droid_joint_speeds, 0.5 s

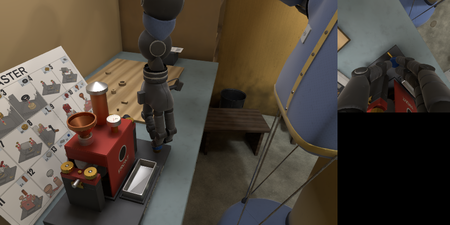R joints 110 4 -109 117 -64 10 70, 536 162 869, -2 2 -100, -68 73 3, 8, tips 0 -16 177, 15 14 178, -15 14 178. Torso joints 606. Camera 420 673 1293, 13 -83 -55, -98 -18 3

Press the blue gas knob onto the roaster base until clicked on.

[-0.02, 0.00, -0.01, -0.01, 0.00, -0.02, -0.01, 0.94, 0.000, 0.000, 0.000, 0.000, 0.000, 0.000, 0.000, 0.000, 0.000, -0.001]
